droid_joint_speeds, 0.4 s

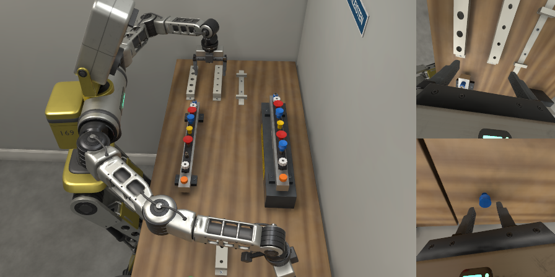R joints 81 51 -78 38 -91 73 -23, 586 -520 55, 29 4 -96, -14 99 0, 47. L joints 88 70 -78 102 -89 100 -65, 422 360 132, 0 0 -100, 99 -12 0, 110. Torso joints 387. Base. Camera 354 -1013 1113, 3 70 -71, 100 -5 -2

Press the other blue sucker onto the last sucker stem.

[-0.11, -0.03, 0.01, -0.04, 0.02, -0.11, -0.03, 0.57, 0.00, 0.00, 0.00, 0.00, 0.00, 0.00, 0.00, 0.00, 0.000, 0.000, 0.000, 0.000]
